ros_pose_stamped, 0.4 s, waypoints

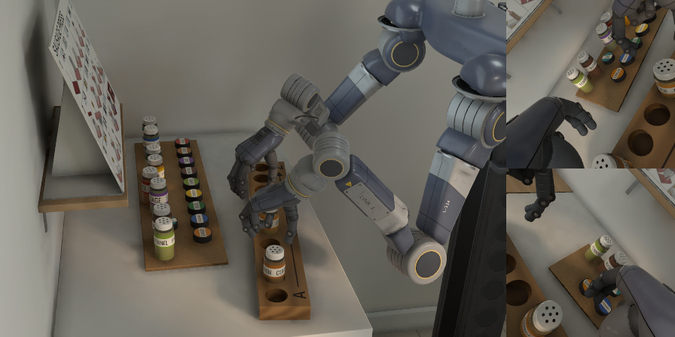R 477 -3 983, 1 0 -100, 95 31 1, 58, tips 15 10 125, 24 83 126, 6 83 126, -10 40 63, -22 40 57. L 483 196 990, 0 0 -100, -84 55 0, 57, tips 15 -10 124, 24 -82 125, 6 -83 125, -10 -40 63, -21 -39 56. Base. Camera 759 1364 1772, -17 -87 -47, -98 18 3
right_pose: {position: {x: 0.4768, y: -0.0026, z: 0.9828}, orientation: {x: 0.587, y: 0.810, z: 0.003, w: 0.003}}
right_gripper: {position: 0.0579}
right_thumb: {thumb_x: 0.0149, thumb_y: 0.0102, thumb_z: 0.1245}
right_index: {index_x: 0.0237, index_y: 0.0829, index_z: 0.1256}
right_middle: {middle_x: 0.0061, middle_y: 0.0831, middle_z: 0.1257}
right_ring: {ring_x: -0.0103, ring_y: 0.0404, ring_z: 0.0631}
right_little: {little_x: -0.0216, little_y: 0.0399, little_z: 0.0568}
left_pose: {position: {x: 0.4831, y: 0.1958, z: 0.9903}, orientation: {x: -0.475, y: 0.880, z: -0.002, w: 0.001}}
left_gripper: {position: 0.0575}
left_thumb: {thumb_x: 0.0149, thumb_y: -0.0101, thumb_z: 0.1243}
left_index: {index_x: 0.0237, index_y: -0.0824, index_z: 0.1254}
left_middle: {middle_x: 0.0061, middle_y: -0.0827, middle_z: 0.1254}
left_ring: {ring_x: -0.0098, ring_y: -0.0404, ring_z: 0.0631}
left_little: {little_x: -0.0214, little_y: -0.0394, little_z: 0.0565}
base: {forward: 0.0000, left: 0.0000, turn_left: 0.000}

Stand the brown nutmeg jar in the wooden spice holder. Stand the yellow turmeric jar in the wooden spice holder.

right_pose: {position: {x: 0.5759, y: -0.1134, z: 0.9941}, orientation: {x: 0.561, y: 0.828, z: 0.003, w: 0.001}}
right_thumb: {thumb_x: 0.0150, thumb_y: 0.0097, thumb_z: 0.1245}
right_index: {index_x: 0.0237, index_y: 0.0830, index_z: 0.1256}
right_middle: {middle_x: 0.0060, middle_y: 0.0833, middle_z: 0.1257}
right_ring: {ring_x: -0.0102, ring_y: 0.0405, ring_z: 0.0661}
right_little: {little_x: -0.0209, little_y: 0.0397, little_z: 0.0594}
left_pose: {position: {x: 0.5740, y: 0.1064, z: 1.0028}, orientation: {x: -0.503, y: 0.864, z: -0.001, w: 0.001}}
left_gripper: {position: 0.0567}
left_thumb: {thumb_x: 0.0149, thumb_y: -0.0111, thumb_z: 0.1243}
left_index: {index_x: 0.0236, index_y: -0.0823, index_z: 0.1253}
left_middle: {middle_x: 0.0066, middle_y: -0.0827, middle_z: 0.1254}
left_ring: {ring_x: -0.0098, ring_y: -0.0404, ring_z: 0.0649}
left_little: {little_x: -0.0217, little_y: -0.0395, little_z: 0.0590}
